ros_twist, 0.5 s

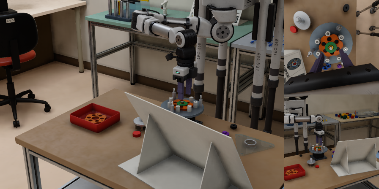R 650 47 921, 0 0 -100, -100 0 0, 50. Base. Camera 2000 778 1591, -75 -52 -40, -56 83 -1

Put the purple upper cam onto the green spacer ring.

twist: {linear: {x: -0.014, y: 0.175, z: -0.001}, angular: {x: 0.00, y: 0.00, z: 0.00}}
gripper: {position: 0.043}
cmd_vel: {linear: {x: 0.000, y: 0.000}, angular: {z: 0.000}}
